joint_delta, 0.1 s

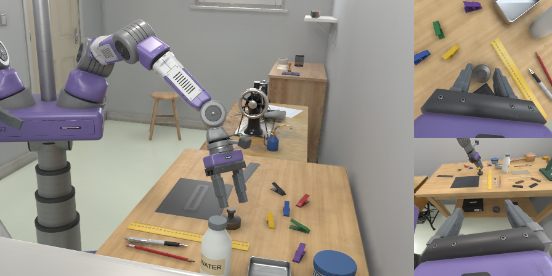R joints 6 30 -8 138 92 50 1, 385 -39 1057, 33 86 -40, 94 -31 10, 94. L joints 12 64 -50 68 68 30 120, 577 527 911, 45 17 -88, 36 -93 0, 48. Torso joints 311. Camera 1486 264 1389, -93 19 -32, 19 98 4

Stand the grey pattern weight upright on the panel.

L507507509497506492492500
